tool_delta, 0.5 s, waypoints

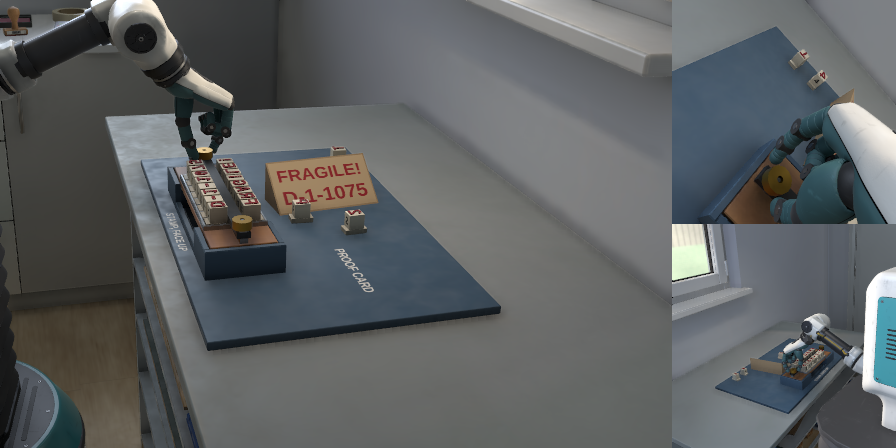R -180 462 1294, 0 100 1, 84 0 55, 14, tips 6 27 125, 24 67 126, 7 44 69, -10 42 62, -22 41 56. Base. Camera 548, 2 41 91, 100 -5 0

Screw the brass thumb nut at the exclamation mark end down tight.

R500500500500500500486t502517498i500483497m500500499r500500500l500500500 B500500500
